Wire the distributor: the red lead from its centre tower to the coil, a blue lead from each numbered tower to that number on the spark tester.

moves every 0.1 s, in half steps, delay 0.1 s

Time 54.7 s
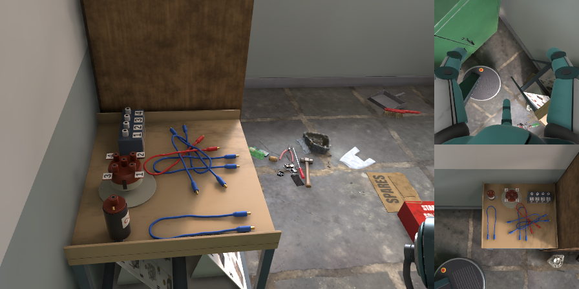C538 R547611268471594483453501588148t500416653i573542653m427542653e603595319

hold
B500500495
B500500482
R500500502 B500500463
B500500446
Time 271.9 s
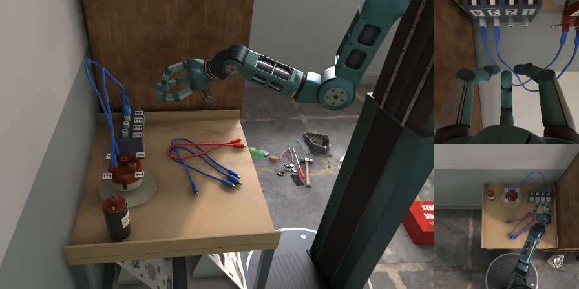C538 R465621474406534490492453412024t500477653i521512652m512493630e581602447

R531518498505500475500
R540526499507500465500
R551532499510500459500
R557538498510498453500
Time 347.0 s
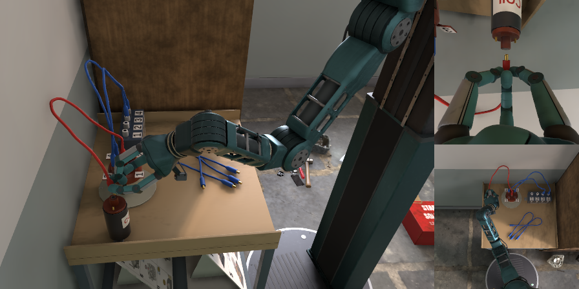C538 R452630385416547473505457410010t500486653i511506654m512493630e550627416

hold
hold
R502504502499500508500
R503510505496500514500
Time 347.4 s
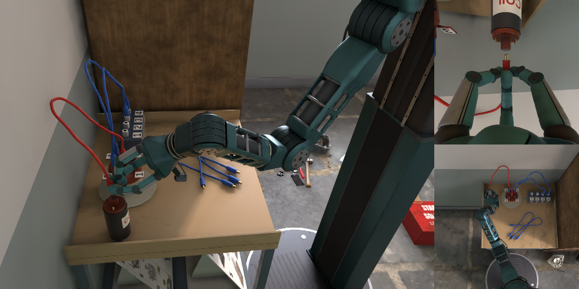C538 R452631385416547473504457410010t500486653i511506654m512493630e550627416

R504516503496498516500
R502516502496498516500
R502516502
R502514500
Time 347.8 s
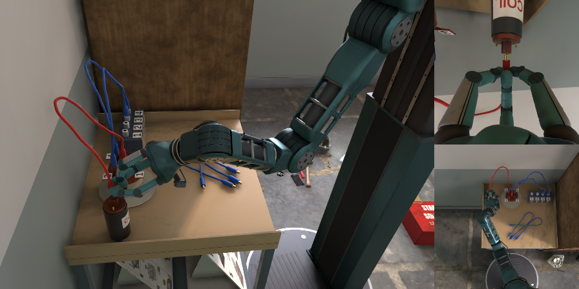C538 R452633385412538472510455411010t500486653i511506654m512493630e555631419

R502512500
hold
hold
hold
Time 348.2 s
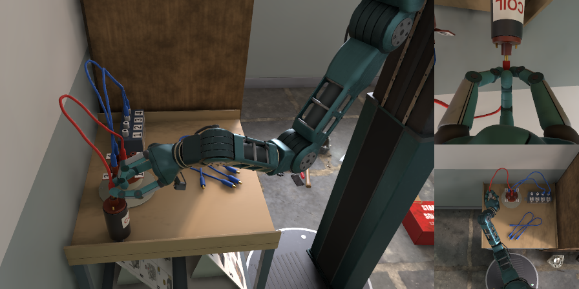C538 R452634386411535471511455411010t500487653i511506654m512493630e556632419

R500512500
R500514500
R500516500
R500518500t500502500i497498497
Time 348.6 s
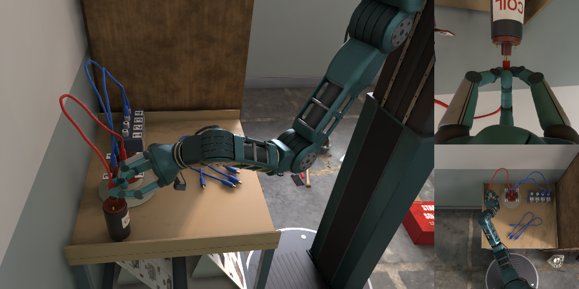C538 R452634385411535471511455411009t500487653i511506654m512493630e556632419

Rt500503499i495497495
Rt500505499
R498506500t500506498i495497495
Rt500501500i500500501
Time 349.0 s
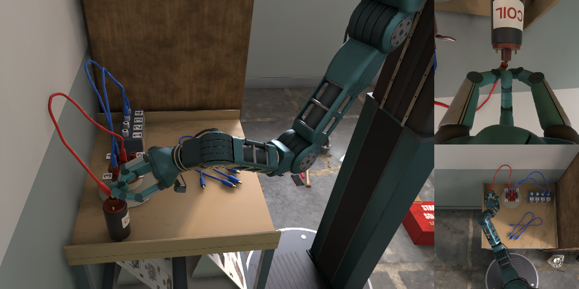C538 R452636385411536471510455411004t500490652i506504650m512493630e556632420

Rt500498500i502501502
Ri502501503
R500500502t500498500i502501502
R500500502
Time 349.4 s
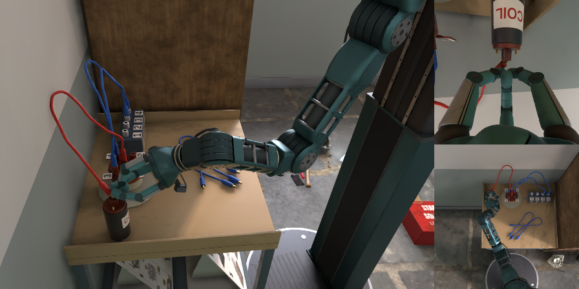C538 R453636386411536471510455411006t500489652i508505652m512493630e556632420

hold
hold
hold
R506496501
R510492503498500500500
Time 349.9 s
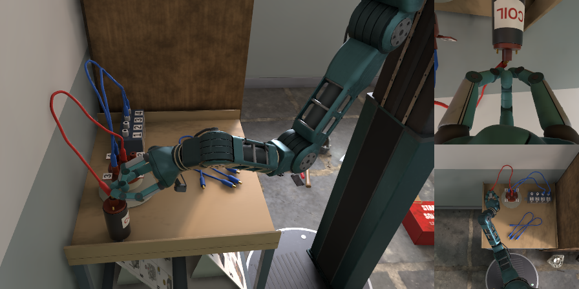C538 R453636386411536471510455411007t500488652i509505653m512493630e557632420

R515490508495500493500
R513488512490502485500
R502488512481502473500
R490492513475500464500
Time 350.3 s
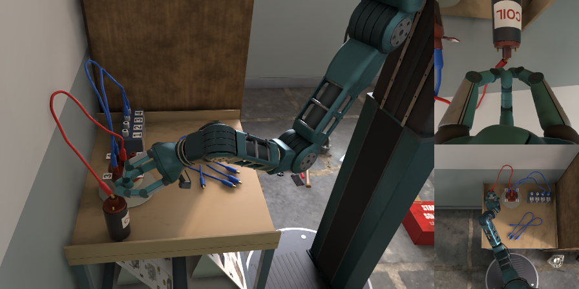C538 R455634387413540471507452413007t500488652i509505653m512493630e556632420

R484496514469498459500
R482498516467496457500
R482498516465492459500
R482498516463490461500
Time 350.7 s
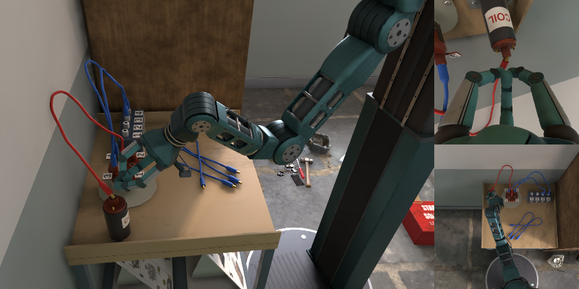C538 R453634389426554460493435424007t500488652i509505653m512493630e545626422

R484498516463488463500
R484498514466488465500
R486500510473490474500
R491500507482492483500
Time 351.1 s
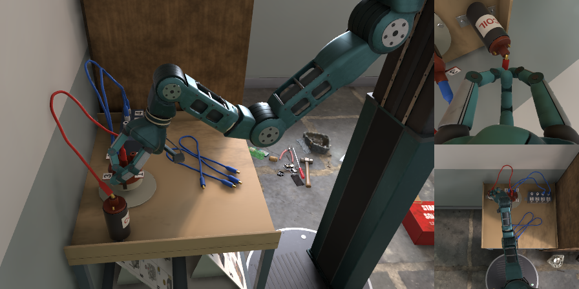C538 R450634392445559441479422442007t500488652i509505653m512493630e534618429

R497500504491496493500
R500498500
R500500498500500500500
hold
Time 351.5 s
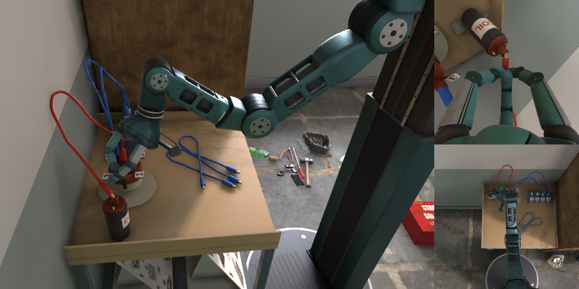C538 R449633393451557434474419448007t500488652i509505653m512493630e530616432

hold
hold
hold
Rt500487500i511506499
hold
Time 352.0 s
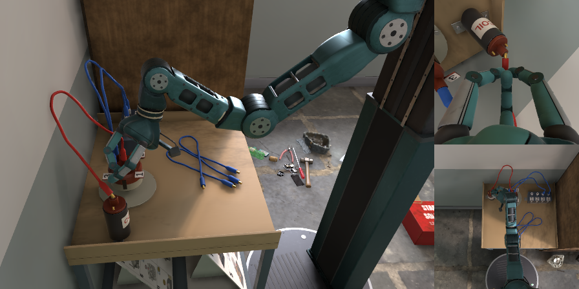C538 R449633393451558434474419448007t500488652i509505653m512493630e530616432

Ri512507500
Ri507504501
hold
hold
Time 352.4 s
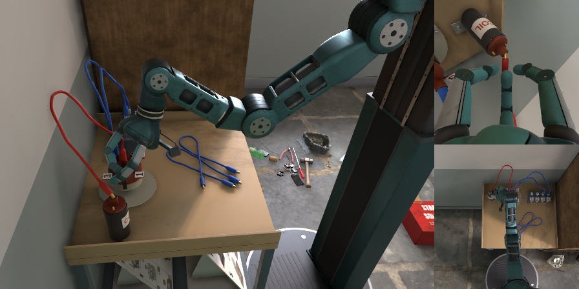C538 R449633393451558434474419448025t500475652i521512652m512493630e530616432

hold
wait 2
R494502497501498492500
R491506495504494486500
R485508492507492479500
